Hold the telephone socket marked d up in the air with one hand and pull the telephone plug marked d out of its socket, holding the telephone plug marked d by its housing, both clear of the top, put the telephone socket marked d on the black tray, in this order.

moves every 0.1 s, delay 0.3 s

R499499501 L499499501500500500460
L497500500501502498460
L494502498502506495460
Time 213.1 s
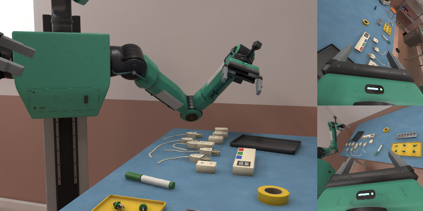C507 R434501425587541527514531406110e329540450 L570519524479547414406466505110e539553629

L491504496504510492475
L490505495505513490500
L489506495505514490500
L488507496505515490500
R498499501 L488508496505516490500
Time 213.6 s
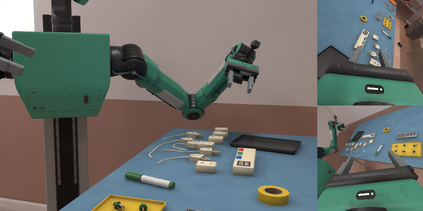C507 R434501425587541527514531406110e329540450 L568521523474552419404474514056e541551628

L489508496504516490500
L489509496504516491500
L488508496504516491500
L488508496504516492500
L489509497503517493500
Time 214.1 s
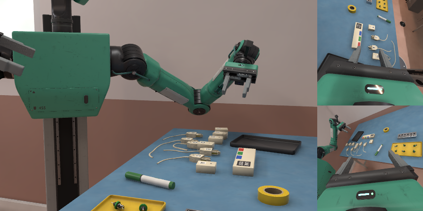C507 R434501425587541527514531406110e329540450 L562526520464564433409490539056e547545625

L490510498503517493500
L489510498503518493500e512484494
L489510498502518494500e511484495
L490510498502518495500
L491510499502518495500
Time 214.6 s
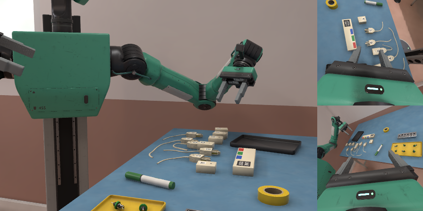C507 R434501425587541527514531406110e329540450 L557532518455574450424499566056e553539622

L490510499502518496500
L490510499502518496500
L491510499501518497500
L491510500501518498500
L492510501501518498500
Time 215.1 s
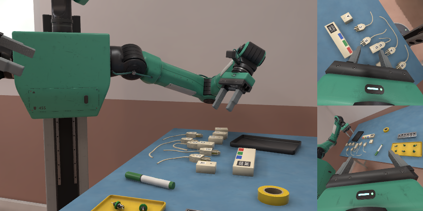C507 R434501425587541527514531406110e329540450 L552538517448580470451502587056e559531618

L492510501501519499500
L492509501501519499500e511477488
L493509501501518500500
L493509502501518501500
L493509502501519501500
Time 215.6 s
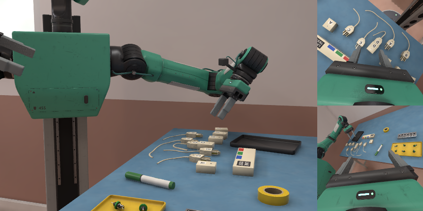C507 R434501425587541527514531406110e329540450 L548544517444582490484501599056e564524612

L494509502500519502500
L495508502500518503500
L495507503500517503500
L495508503501513502500
L495509503501508501500
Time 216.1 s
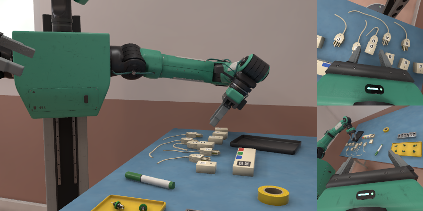C507 R434501425587541527514531406110e329540450 L545550517442581511519500598056e569512605

L496507502500504501500
L498503502
hold
hold
hold
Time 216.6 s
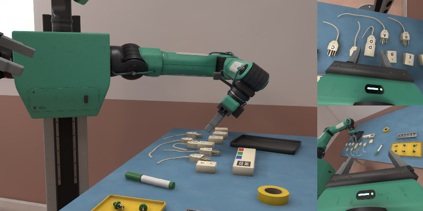C507 R434501425587541527514531406110e329540450 L543555518443579522536500593056e572504599

hold
hold
L498497500
hold
L498498501
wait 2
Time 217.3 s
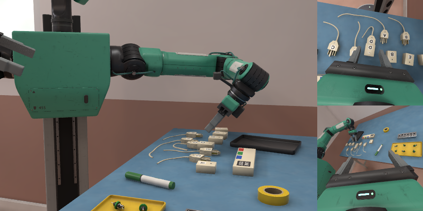C507 R434501425587541527514531406110e329540450 L543554518443579522536500593056e571504599

L495511504500501500500
L492524506499502499500
L492528506
L493526505500501500500
L495521504
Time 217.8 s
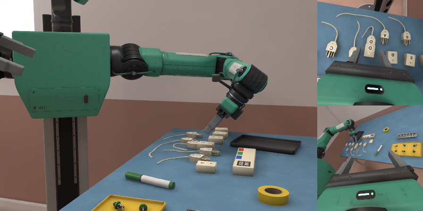C507 R434501425587541527514531406110e329540450 L542558519443579523537500593056e571505600

L497515502
L498508501
hold
hold
hold
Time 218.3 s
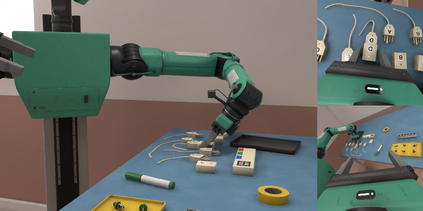C507 R434501425587541527514531406110e329540450 L540570521443579523538500593056e572504599

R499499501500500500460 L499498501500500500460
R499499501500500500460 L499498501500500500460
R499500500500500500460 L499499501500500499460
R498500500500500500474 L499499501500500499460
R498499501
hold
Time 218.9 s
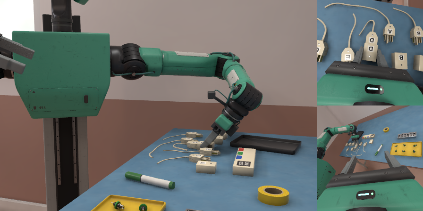C507 R434501425587541527514531406076e329540450 L540570521443579523538500593040e572504599

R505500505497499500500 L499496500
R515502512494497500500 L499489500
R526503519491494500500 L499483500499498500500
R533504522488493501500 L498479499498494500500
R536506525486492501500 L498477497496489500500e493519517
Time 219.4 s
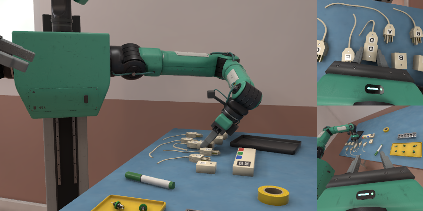C507 R436501426587542527515528405061e330540450 L540569520444579523538500593040e572504599

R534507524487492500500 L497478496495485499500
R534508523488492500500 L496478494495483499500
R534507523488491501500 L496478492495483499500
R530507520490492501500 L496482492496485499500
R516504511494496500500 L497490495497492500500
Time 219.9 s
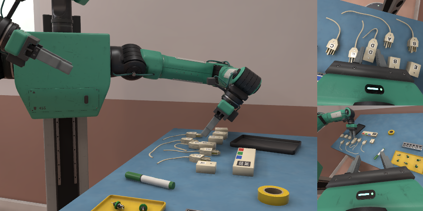C507 R454505438582549528529507404061e342539447 L539558519442581508520506598024e568514607

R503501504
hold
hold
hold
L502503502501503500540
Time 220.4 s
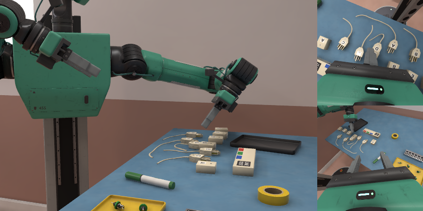C507 R465508444579554529537496407061e352537445 L538552516442581494504511599000e565521612

L504507504502507500540
L505510505503511501540
L505512506504513501525
R499499501 L504513506505513500500
L502513506504513500500
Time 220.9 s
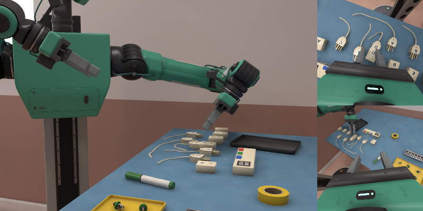C507 R465508444579553529537496407061e352537445 L540554517441581499511509599042e566519611

L501513506504513501500
L500513505504512501500
L499514504502507500500
L498515503
L498512502
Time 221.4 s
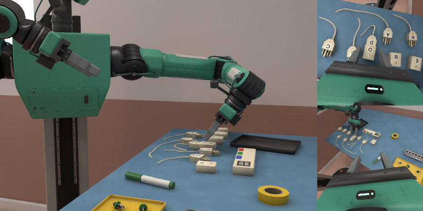C507 R465508444579553529537496407061e352537445 L542562519442579520535501594056e570508602

L498508501
L498506501
L498504501
hold
L499500501
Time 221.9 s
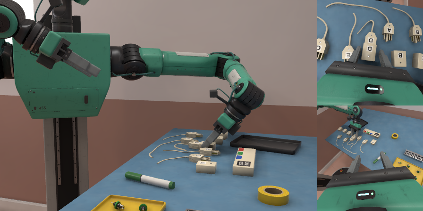C507 R465508444579553529537496407061e352537445 L541569520443579523538500592056e572504598

hold
hold
L499498501500500500460
L499498501500500500460
L499499500500500500460
L499499501500500500490
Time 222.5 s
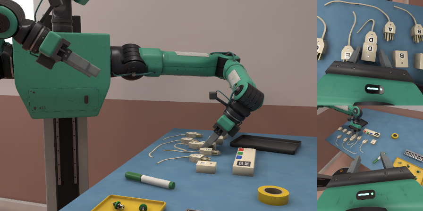C507 R465508444579553529537496407061e352537445 L541570520443579523538500592056e572504598

R500500501 L499498501500500500490
R505501505497498500500 L499491501500500500490
R510503509495496500500 L499483500
R514504512494495500500 L498478499498495499500
R515504512494495500500 L498477497497489499500
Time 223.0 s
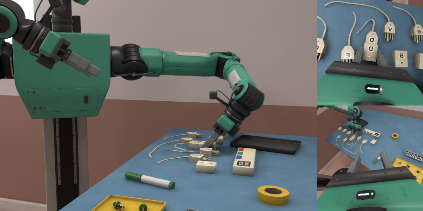C507 R465508444579553529537496407061e352537445 L541570520443579523538500592040e572504598

R516504512494496500500 L497478496496486499500e491524520
R516504512494496500500 L497478494495484499500e491520517
R516505511494495500500 L496479492495483499500e491520515
R517505512494495500500 L496480491495483499500e491520513
R518505512495495500500 L495480489494483499500e492516509
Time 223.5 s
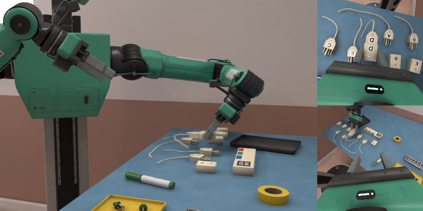C507 R473510450576557530545487411061e359536445 L541560519442580512525504597040e569513606

R519505513495495500500 L494480488494484499500
R519505513494495500500 L494481487495484499500
R520505515494495500500 L494481485495483499500
R521506515495495500500 L493482483494483499500
R522506516495495500500 L492483482494483499500
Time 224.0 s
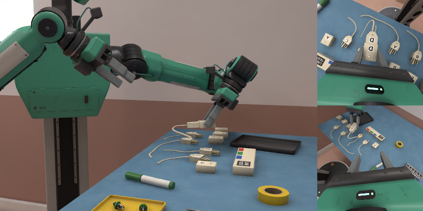C507 R483514456573560531553479418061e368534445 L539549513444581486494513599040e564523613

R523506518494495500500 L492483480494483499500
R524506520494495500500 L491484479494483499500
R525505520495495500500 L491485478495483499500
R525505521495495500500e528496508 L491485477495483499500
R525505522e527499510 L491486478494485498500e507485493
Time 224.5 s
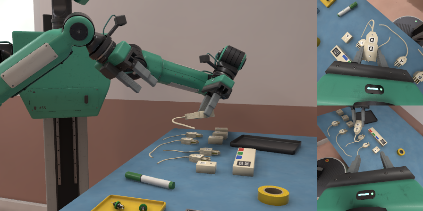C507 R496517464570564532561471426061e379532446 L535540504454580461464523590040e563526613

R524505523499499500500 L491487480495486498500
R520503519 L492490484496488499500
R514502514 L494492488497491500500
R507500507 L496495494498496500500
R501499503
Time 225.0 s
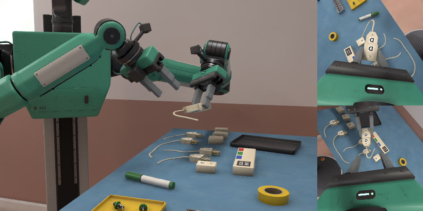C507 R510521475567567532566466433061e393530450 L531533492470576443440531574040e566520610

hold
R498499501
hold
hold
R498499501
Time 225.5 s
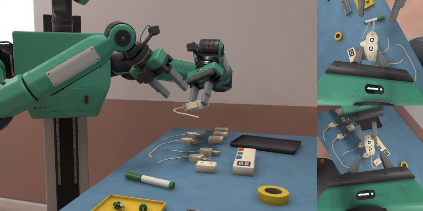C507 R515522479567567532566466432061e397529452 L529531488474575439435534568040e567518608

R497498501
hold
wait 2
R507507504
R515516507
R519519509
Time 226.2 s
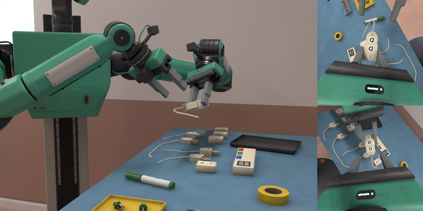C507 R514521479567567532566466432061e396529452 L529531488474575439435534568040e567518608

R517517508
R513514508
R510510506
R505505503
hold
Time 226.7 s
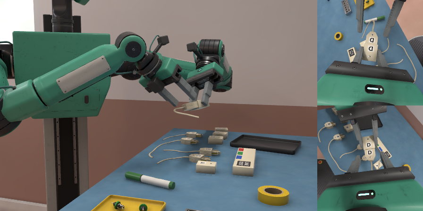C507 R522529482567567532566467433061e401532455 L530531488474575439435534568040e567518608

hold
hold
R498499501500500500460
R499499501500500500460
R499499501500500500460
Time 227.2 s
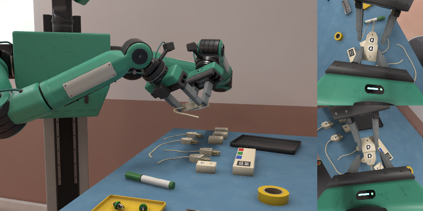C507 R525532483567567532566466433061e403533457 L529531488474575439435534568040e567518608

R499499501500500500490
R498499501500500500490
R497499500500500500490
R496499498
R494499496
R492499494
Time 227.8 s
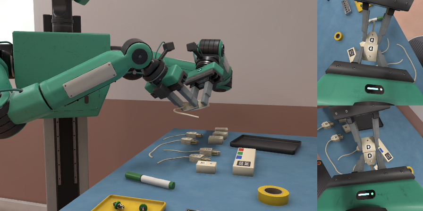C507 R525532483567567532566467432034e403533457 L529531488474575439435534568040e567518608

R490498491
R488498489 L502499502500499499500
R486498487499501501500
R486498488
R488498491
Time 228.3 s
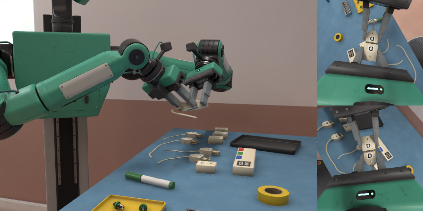C507 R522532481567566533566467432034e401533456 L529531488474574438435534568040e567517608

R490499492
R493499494e496504500
R495499496
hold
hold
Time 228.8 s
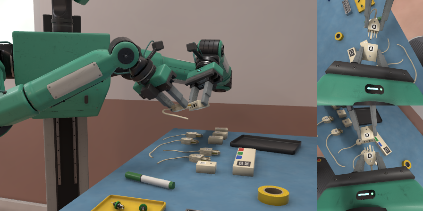C507 R517532475567567532565467432034e396533453 L529531488475574438435534568040e567518608

hold
R497501499501502500500 L510500508500497501500
R496503497502504500500 L523502516501494502500
R495505496502505501500 L533504523501491503500
R495506496503507501500 L539505527501488503500e479531523
R496508495504508501500 L542507528501487504500
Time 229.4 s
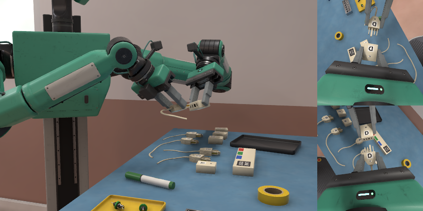C507 R516532474567567531565467431034e395535453 L531532489475574438433534567040e566520609

R496509495504508502500 L543507528502487504500
R496509496504508502500 L543508527502486504500
R497510497504509502500 L543509527502485504500
R498512497504510502500 L543511527502484504500
R498513498504510501500 L542512526502484504500e485509513
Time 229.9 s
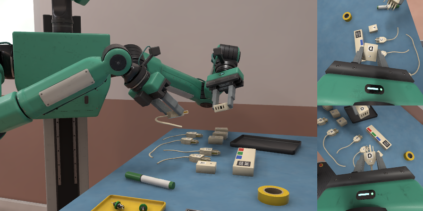C507 R514537472569567527556473422034e391538453 L553535502483574435419527552040e555537621

R499515498504510501500 L539514524501483505500e487506512
R499516498505510502500 L535515522501483505500
R499518499505511502500 L531516520502483505500
R499518499505511502500 L527517517502483504500
R500519500505510502500 L523518514502482504500
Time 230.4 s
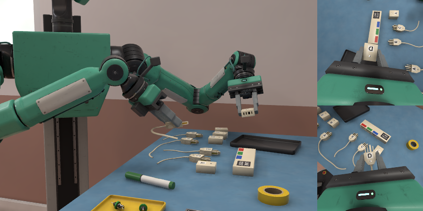C507 R513544470571567519542481411034e389543454 L576541516496575434405518527040e546544628

R500520500505510502500 L519519512501482505500
R500521500504511502500 L515520510501483505500
R499521500504511502500 L511521508501483505500
R499520500505510502500 L508520507502483505500
R499521500504509502500 L505520505502485504500
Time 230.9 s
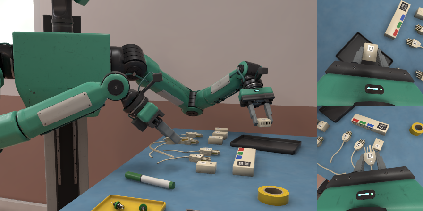C507 R514555469572569512524492403034e388549457 L591552524509577437400508495040e541548632

R499521500502506501500 L503520503501491502500
R499520500 L501520502500496501500
R499515500 L500515501
R499511501 L499510501
L499504501
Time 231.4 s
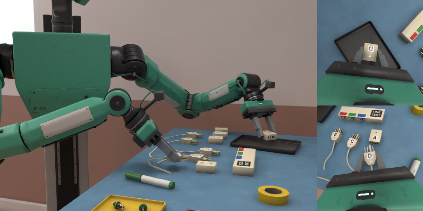C507 R514567469571571505507499400034e387556462 L596564527519580443405501469040e537551633

R499502500
hold
hold
R499502500500500500514 L499502500501500500526
hold
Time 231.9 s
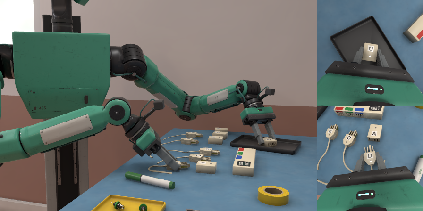C507 R514571469571570504507499400034e386558463 L596568527520579442405500468040e535553633

L499500500
hold
R498495504500500501500e503500502 L498494501
R497484504 L498482502
R494470501 L497468505
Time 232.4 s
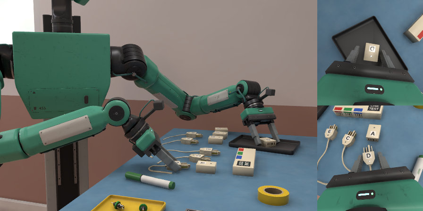C507 R514571468571570504506499400046e386558463 L596569527520579442405500468065e535553633

R488462499 L496460509
R483460499 L495458512
R481462499 L494460515
R482470500 L494467515
R485477500 L495475512
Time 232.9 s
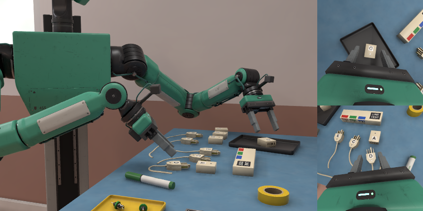C507 R511559469571571504506500400048e386555460 L595555530520579443405500468066e537550633

R489486500 L497485508
L498493504
R498498500
hold
R499499501
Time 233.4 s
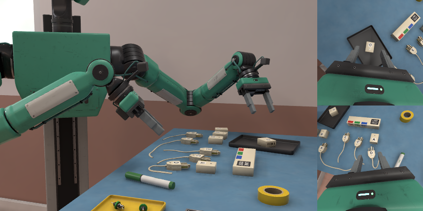C507 R503547468571571504506500400048e382549455 L593542536520579443405500468066e538548634

hold
hold
hold
hold
hold
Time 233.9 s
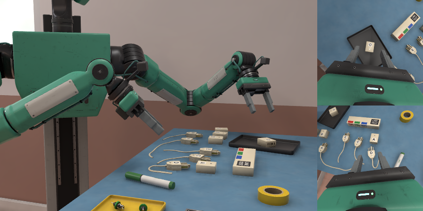C507 R503547468571571504506500400048e382549455 L593542536520580443405500468066e538548634

hold
hold
